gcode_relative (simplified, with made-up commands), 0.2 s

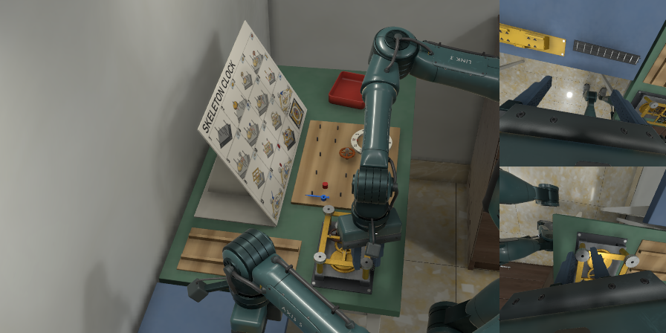R 362 37 75, 0 0 -100, 93 38 0, 29. L 515 307 173, 0 0 -100, 0 -100 0, 110. Base. Camera 323 913 1139, 21 -70 -68, -97 -22 -7

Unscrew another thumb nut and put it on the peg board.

T1 G91 G1 X0.1 Y-0.1 Z0.0 A0.4 B0.3 C7.7 S0.2
